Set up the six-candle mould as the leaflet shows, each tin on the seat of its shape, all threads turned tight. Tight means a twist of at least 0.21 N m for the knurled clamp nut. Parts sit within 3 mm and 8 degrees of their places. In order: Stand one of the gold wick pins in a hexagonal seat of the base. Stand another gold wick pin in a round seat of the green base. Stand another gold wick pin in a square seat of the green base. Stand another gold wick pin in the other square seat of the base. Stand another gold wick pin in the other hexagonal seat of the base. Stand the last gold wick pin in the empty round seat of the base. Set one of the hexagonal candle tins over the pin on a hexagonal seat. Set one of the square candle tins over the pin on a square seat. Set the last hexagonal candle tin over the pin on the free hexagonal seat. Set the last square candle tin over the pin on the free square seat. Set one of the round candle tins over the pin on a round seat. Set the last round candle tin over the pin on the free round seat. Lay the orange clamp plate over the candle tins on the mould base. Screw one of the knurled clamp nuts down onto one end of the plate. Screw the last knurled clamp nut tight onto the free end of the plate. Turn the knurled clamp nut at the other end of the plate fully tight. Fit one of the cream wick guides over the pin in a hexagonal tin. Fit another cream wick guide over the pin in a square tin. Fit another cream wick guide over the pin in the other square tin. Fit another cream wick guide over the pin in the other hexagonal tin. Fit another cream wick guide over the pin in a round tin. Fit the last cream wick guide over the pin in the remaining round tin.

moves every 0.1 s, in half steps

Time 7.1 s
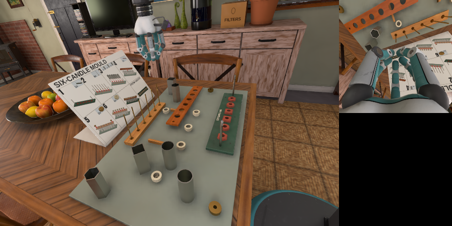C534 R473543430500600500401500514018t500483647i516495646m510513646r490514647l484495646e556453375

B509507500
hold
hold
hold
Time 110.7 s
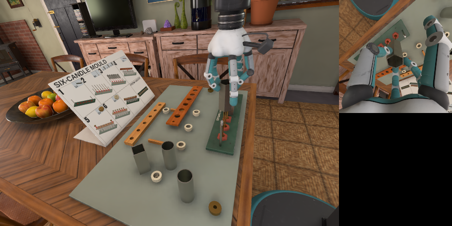C534 R531554364501600500408501539037t500475646i589471645m515521647r484522647l411471645e591414341

R503600499
R503592499
R502580501
R504554502
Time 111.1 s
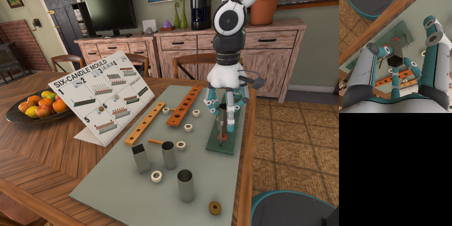C534 R531574364501600500408501539037t500475646i589471645m515521647r484522647l411471645e574422348

R504524500
hold
hold
R502500501
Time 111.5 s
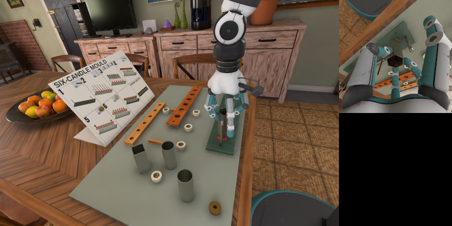C534 R532577364501600500408501539037t500475646i589471645m515521647r484522647l411471645e572423349

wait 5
R502502501
hold
Rt500507497m494494496r506494497
hold
hold
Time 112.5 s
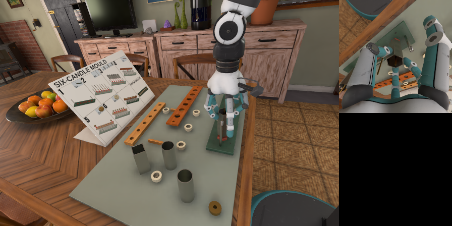C534 R532577364501600500408501539036t500475646i589471645m515521646r484522647l411471645e572423349

R500510500501500503500
R500518500500500504500
R503520499
R503518499
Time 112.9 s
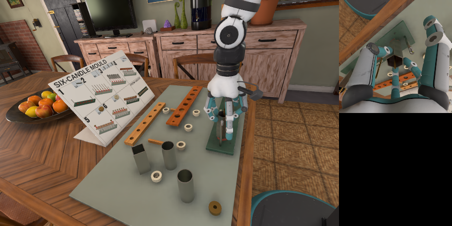C534 R531580364499600500408499539036t500475646i589471645m515521646r484522647l411471645e570425350

R503518499
R502516501
R502510501
hold
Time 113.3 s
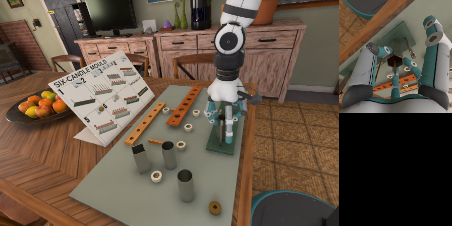C534 R531583364499600500408499539036t500475646i589471645m515521646r484522647l411471645e567426351

hold
Rt500504499m497497499r503497499
R502500501t500499500m500499500r500499500
Rm500501500r500501500
Rm500501500r500501500
Rt500500499m500501500r500501500
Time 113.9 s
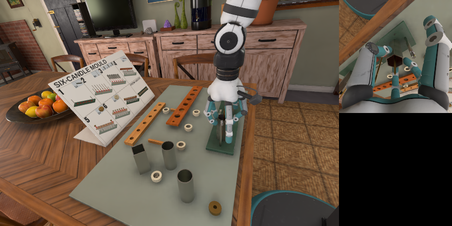C534 R531582364499600500408499539040t500473646i589471645m516522647r483523647l411471645e568426351

Rt500499500m501501500r499501500
Rt500495500i502500499m503504500r497504500l498500499
Rt500494500i511496494l488496493
Ri516495491l484495490
Rt500498500l484495489
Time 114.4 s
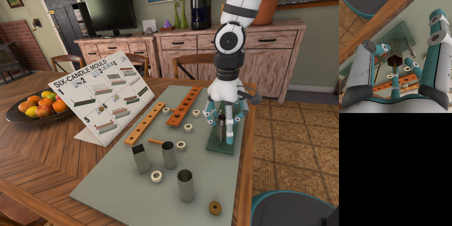C534 R531582364499600500408499539050t500467646i601467638m519526647r480527647l399467639e568426351

R503496499t500499501i512496491m501502500l488496491
R500468500t500496501i509497493m503504500r498503500l491497493
R492440498502496501500l494498495
R468432487502488501500t500497500
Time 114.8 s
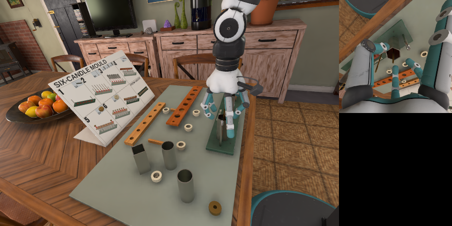C534 R530575364498600500408498538056t500464647i611464631m521529647r479529647l389464631e573422348

R440440476500480500500i501499498
R415466472498472499500i502499498
R404494468498468499500i503499497
R400508466498468499500
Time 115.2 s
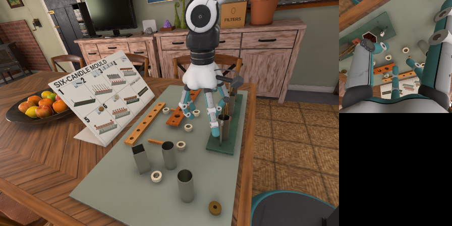C534 R513567358499600500402499520058t500463647i611464631m522530647r478530647l388464630e571423343

R400510466500468500500
R400508466500466500500
R401508464500466500500
R403510465499468502500
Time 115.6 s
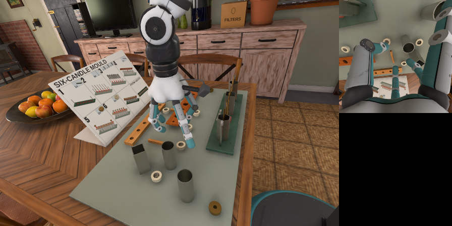C534 R488569349500600500400500491058t500463647i611464630m522530647r478530647l388464630e558431340

R402510467499468502500
R400508466499468502500
R405510466500468500500
R426520473500474500500
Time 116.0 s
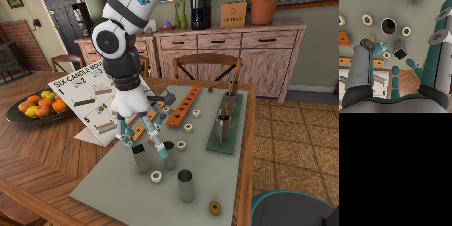C534 R469571342501600500404501471058t500463647i611464630m522530647r478530647l388464630e546443337

R452530483499484502500
R479522493501492503500
hold
R502500501499500502500
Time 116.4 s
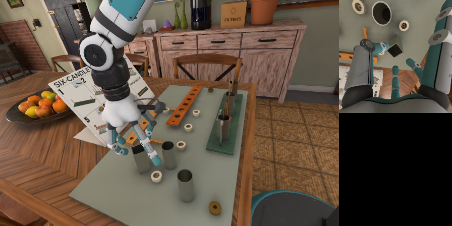C534 R462575340501600501407501463058t500463647i611464630m522530647r478530647l388464630e542450336

hold
R502500501
hold
hold
hold
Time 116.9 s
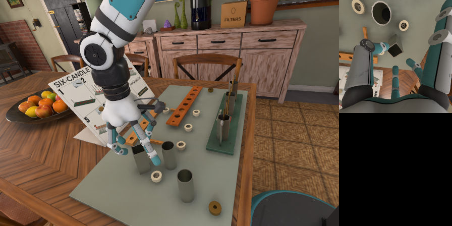C534 R462575340500600500407500463058t500463647i611464630m522530647r478530647l388464630e542450336

R503522499
R503542499t500502500i501500499m499498500r502498500
R504550500m499499499r501498499
R504544500t500505499i500500499m497496499r503496499l502500501
